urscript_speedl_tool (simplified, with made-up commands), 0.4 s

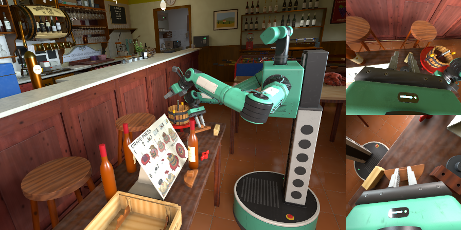R 155 578 1330, 27 82 -50, -89 1 -45, 22. L -45 322 1178, -66 57 49, 59 -1 81, 28. Base. Camera 665, -2 35 94, 100 6 0

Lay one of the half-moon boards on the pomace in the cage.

right: speedl(in_tool([0.026, 0.009, -0.088, -0.41, 0.01, 0.60]), a=5)
right: rq_move(254)
left: speedl(in_tool([0.000, 0.000, 0.000, 0.00, 0.00, 0.00]), a=5)
left: rq_move(191)
set_base([0.000, 0.000, 0.000])
